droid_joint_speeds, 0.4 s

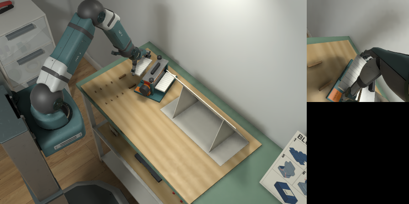R joints -22 52 105 -14 -5, 584 230 134, 1 -5 -100, 90 44 -1, 96, tips 16 -22 118, 21 113 120, 5 112 122. Torso joints 855. Base. Camera -62 -895 1467, 33 52 -78, 83 -56 -2

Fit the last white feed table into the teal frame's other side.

[-0.02, 0.26, -0.24, -0.02, 0.01, 0.00, 0.000, 0.000, 0.000, 0.000, 0.000, 0.000, 0.000, 0.000, 0.000, 0.000, 0.000, 0.000, 0.000]
